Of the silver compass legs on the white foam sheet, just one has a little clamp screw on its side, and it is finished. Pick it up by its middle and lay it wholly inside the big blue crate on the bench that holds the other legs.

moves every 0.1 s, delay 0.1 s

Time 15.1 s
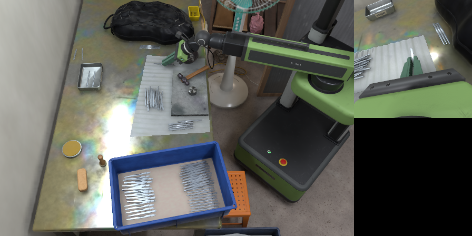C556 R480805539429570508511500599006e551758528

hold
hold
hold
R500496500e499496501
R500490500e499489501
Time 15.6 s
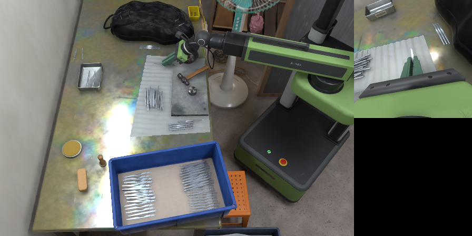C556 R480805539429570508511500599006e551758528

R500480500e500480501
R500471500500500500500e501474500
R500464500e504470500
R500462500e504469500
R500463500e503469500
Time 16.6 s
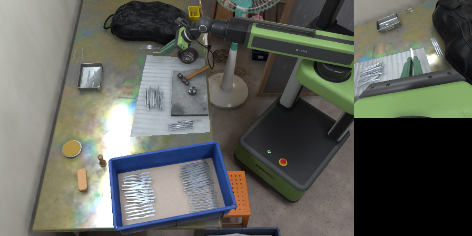C556 R480783539428569508511500599006e552738528

R500467500e500469500
R500471500e497469501
R500478500e497475501
hold
hold
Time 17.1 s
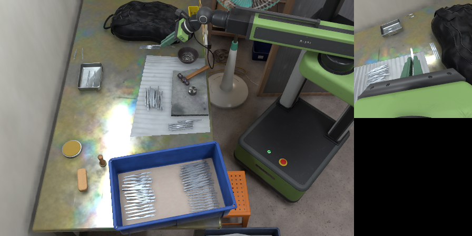C556 R480772539429570507510500599006e551725528

hold
hold
R497500493500499500500
R493500484500497500500
R488500472500495500500
R484500460500493500500
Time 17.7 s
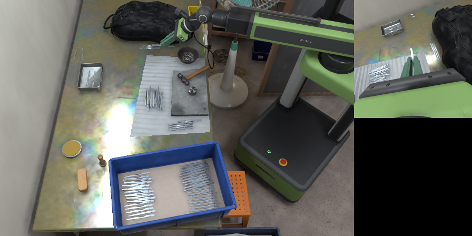C556 R479771538429571507510500600006e550724527

R481500449500491500500
R479500440500490500500
R479500434500489500500
R480500431500489500500
R482499429500488500500
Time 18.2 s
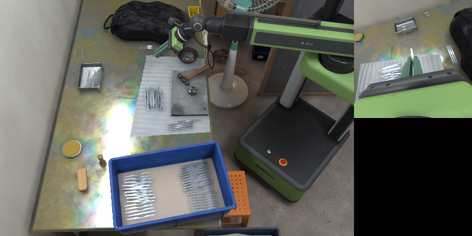C556 R472771519429571499499500600006e544724515

R484499428499488500500
R486499427499488500500
R488499426499488500500
R490499425500488500500
R492499425500488500500
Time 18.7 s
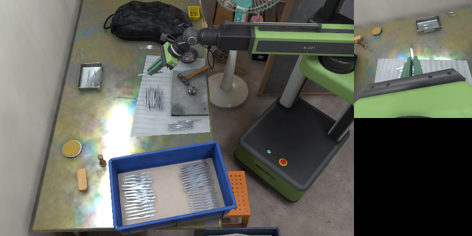C556 R466771491430571488483500599006e537724498

R494500425500488500500
R496500424499488500500
R498499423499488500500
R500499423499488500500
R503499423499488500500
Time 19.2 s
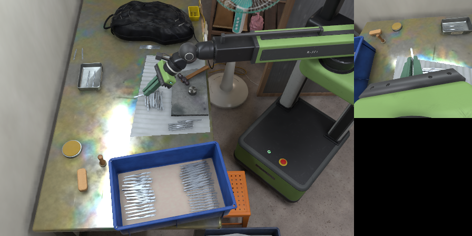C556 R463771462433571478468500595006e533724479

R505500423500488500500
R507500423500488500500
R509499423500488500500
R512499423499488500500
R514499422499488500500
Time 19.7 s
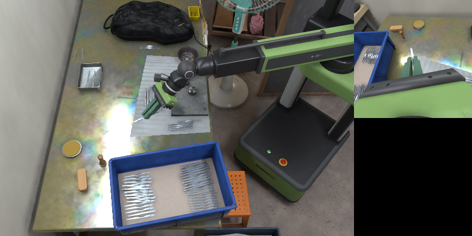C556 R465771432437571468454499589006e531724459

R517499422499488500500
R519499422500488500500
R521500423500489500500
R523500424500489500500
R525499424499488500500
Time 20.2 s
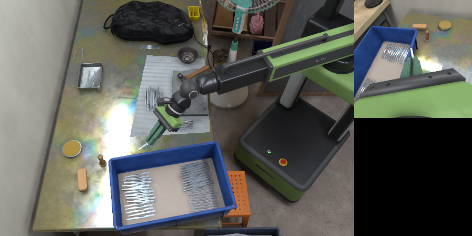C556 R471771401443571458440500580006e533724439

R527499425499488500500
R530499425499488500500
R532500427499488500500
R530500434500490500500
R527500445500491500500
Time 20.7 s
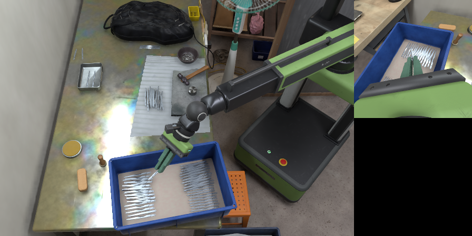C556 R482771372450571450429500570006e537724418

R520499460499493500500
R514499473499495500500
R508499484
hold
hold
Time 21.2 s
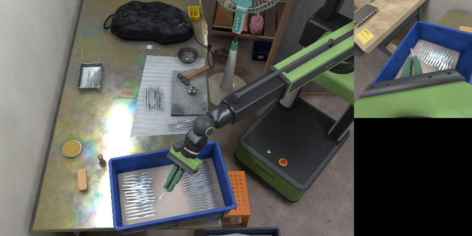C556 R490771356455571446423500564006e541724407

hold
hold
R500502500
R500507500e500507500
R500514500e500514500
R500523500e500521499
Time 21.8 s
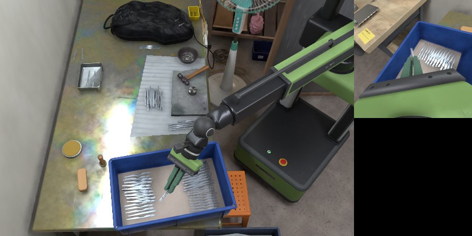C556 R490772355455570445423500563006e541724406

R500531500e499527498
R500537500e498530497
R500538500e498531497
R500537500e498531498
R500535500e500531499
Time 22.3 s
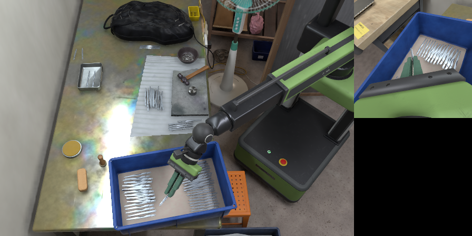C556 R490782355456571446423500563006e540734406

R500534500e500531500
R500534500e500531500
R500534500e500531500
R500534501e500531500
R500531500e501531501
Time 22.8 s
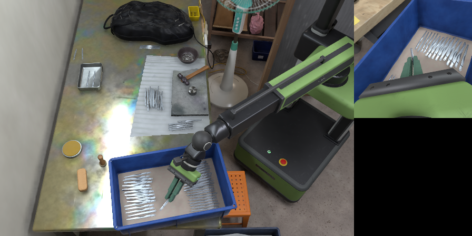C556 R490795355456572446423500563006e540747406

R500525500e502528503
R500516500
hold
hold
hold
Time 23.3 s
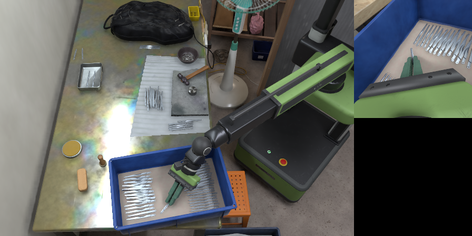C556 R490804355455571445423500563006e541756406

hold
R500500500500500500521
hold
hold
hold
hold
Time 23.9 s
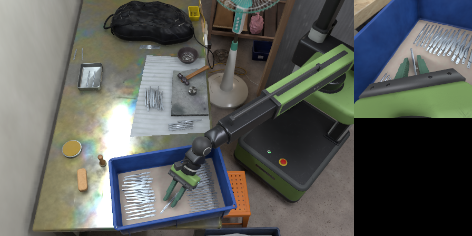C556 R490804355455571445423500563027e541757406

hold
R500499500
R500495500e500495500
R500488500e500488500
R500478500e501480500
R500470500e502473501
R500464500e503470503
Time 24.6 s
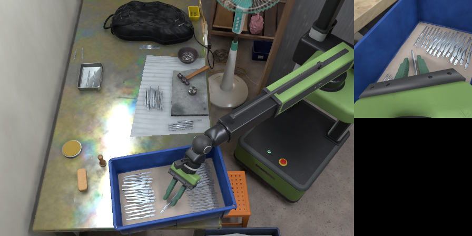C556 R490800355455570445423500563027e541754406

R500463500e502469502
R500464500e502469502
R500464500e501469501
R500465500e501469501
R500465500e501469501
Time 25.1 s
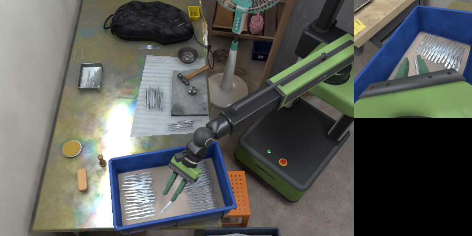C556 R490787355454569444423500563027e541742407

R500466500e500469500
R500466500e500469500
R500469500e499469499
R500475500e498472497
hold
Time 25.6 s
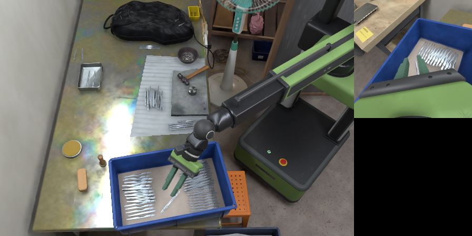C556 R490775356454570445423500563027e541729407

hold
hold
hold
hold
hold
